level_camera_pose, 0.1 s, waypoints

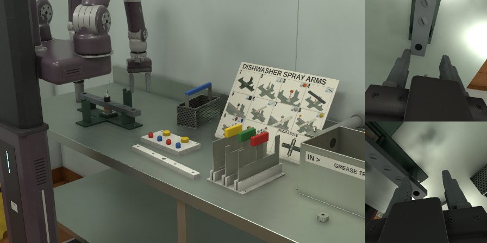R -187 575 2124, -1 100 1, 97 1 23, 56. L -451 561 2280, 0 100 1, -73 0 -69, 53. Base. Camera 1494, -1 32 95, 100 2 0
R453644781499600501597501523056 L387640820500600501427500431053 B500500500

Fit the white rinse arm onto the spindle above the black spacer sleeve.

R459645776500600500598500521056 L387640820500600500427500432053
